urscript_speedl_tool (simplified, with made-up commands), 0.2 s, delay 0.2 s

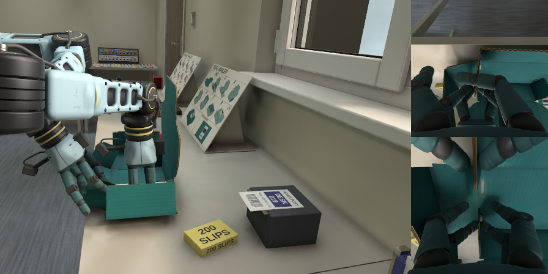R -124 354 649, 4 100 1, -26 0 97, 34, tips 19 -25 131, 19 25 131, -19 6 125, -19 -8 126. L -219 337 629, 52 84 15, -27 0 96, 40, tips 19 -25 104, 19 -81 122, -19 -20 130, -19 2 128. Base. Camera 397, 2 31 95, 100 -6 0

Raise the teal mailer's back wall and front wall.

right: speedl(in_tool([0.000, 0.000, 0.000, 0.00, 0.00, 0.00]), a=5)
right: rq_move(177)
right: set_thumb([0.000, 0.000, 0.000])
right: set_index([0.000, 0.000, 0.000])
right: set_middle([0.000, 0.000, 0.000])
right: set_ring([0.000, 0.000, 0.000])
left: speedl(in_tool([0.000, 0.000, 0.000, 0.00, 0.00, 0.00]), a=5)
left: rq_move(147)
left: set_thumb([0.000, 0.008, 0.009])
left: set_index([0.000, -0.012, -0.006])
left: set_middle([0.000, -0.024, -0.008])
left: set_ring([0.000, 0.021, -0.002])
set_base([0.000, 0.000, 0.00])
